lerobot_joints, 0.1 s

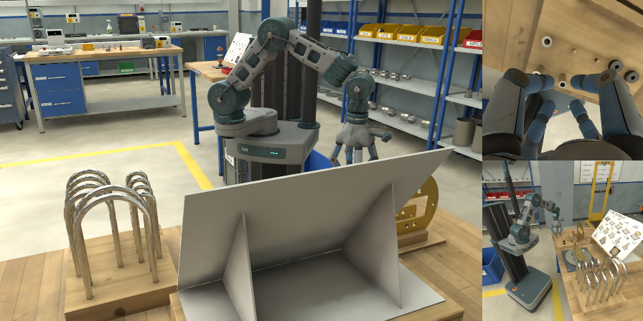R joints 18 -102 33 93 0 54 154, 263 371 80, 0 0 -100, 33 -94 0, 40, tips 0 -30 157, 29 0 158, 0 29 157, -30 0 157. Torso joints 579. Base. Camera 1393 470 561, -86 -35 -37, -37 93 -2
{"j1.pos": 17.8, "j2.pos": -101.6, "j3.pos": 32.6, "j4.pos": 93.1, "j5.pos": -0.2, "j6.pos": 54.5, "j7.pos": 154.5, "grip.pos": 25, "thumb_x.pos": 0.0, "thumb_y.pos": -29.7, "thumb_z.pos": 157.0, "index_x.pos": 29.4, "index_y.pos": 0.0, "index_z.pos": 157.6, "middle_x.pos": 0.0, "middle_y.pos": 29.4, "middle_z.pos": 157.4, "ring_x.pos": -29.7, "ring_y.pos": 0.0, "ring_z.pos": 157.3, "t1.pos": 578.6, "forward.pos": 0.0, "left.pos": 0.0, "turn_left.pos": 0.0}

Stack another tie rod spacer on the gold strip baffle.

{"j1.pos": 17.9, "j2.pos": -101.6, "j3.pos": 33.8, "j4.pos": 93.5, "j5.pos": -0.2, "j6.pos": 52.9, "j7.pos": 154.5, "grip.pos": 15, "thumb_x.pos": 0.0, "thumb_y.pos": -18.7, "thumb_z.pos": 157.0, "index_x.pos": 17.4, "index_y.pos": 0.0, "index_z.pos": 157.6, "middle_x.pos": 0.0, "middle_y.pos": 17.4, "middle_z.pos": 157.4, "ring_x.pos": -18.7, "ring_y.pos": 0.0, "ring_z.pos": 157.3, "t1.pos": 578.5, "forward.pos": 0.0, "left.pos": 0.0, "turn_left.pos": 0.0}
